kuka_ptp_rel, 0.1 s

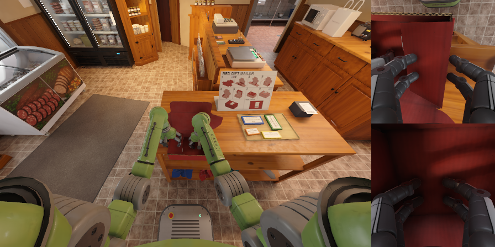R joints -16 -10 63 48 44 -125 -28, 495 -78 876, 0 -1 -100, 3 100 -1, 35, tips 19 -28 146, 18 23 145, -18 25 145, -18 -26 145. L joints -10 -18 74 52 61 -135 -28, 481 79 935, 0 -18 -98, 2 98 -18, 54, tips 18 34 146, 18 -35 147, -18 -35 147, -18 34 146. Torso joints 760. Base. Head 0 52. Camera 105 0 1600, 62 0 -78, 0 -100 0

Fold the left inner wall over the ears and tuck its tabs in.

R: GRIP(43.0)
L: PTP_REL {A1 -0.81, A2 0.88, A3 -1.50, A4 -0.17, A5 -2.18, A6 0.96, A7 -0.33}
L: GRIP(44.7)
L: SET_index({index_x 0.0, index_y -2.0, index_z 0.4})
L: SET_middle({middle_x 0.0, middle_y -1.7, middle_z 0.0})
